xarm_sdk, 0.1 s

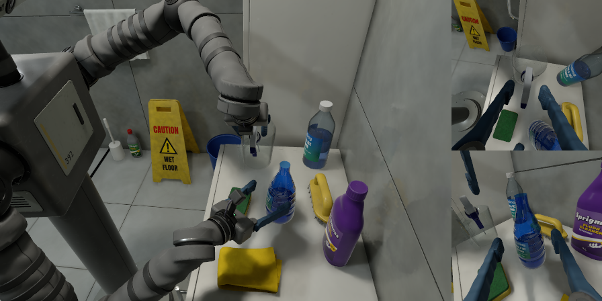R 579 -74 132, 68 69 -26, 71 -70 0, 95. L 549 89 231, 15 61 -78, 98 -16 6, 50. Camera 498 -551 711, -3 76 -65, 100 0 -5
right.set_servo_cartesian([579.0, -73.6, 132.3, 179.4, -75.1, 45.8])
right.set_gripper_position(651)
left.set_servo_cartesian([548.9, 89.2, 231.0, 175.9, -38.5, 83.1])
left.set_gripper_position(341)

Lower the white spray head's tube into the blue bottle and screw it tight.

right.set_servo_cartesian([606.7, -46.8, 121.3, 179.4, -75.0, 45.7])
left.set_servo_cartesian([552.8, 106.1, 208.9, 175.5, -38.9, 83.4])
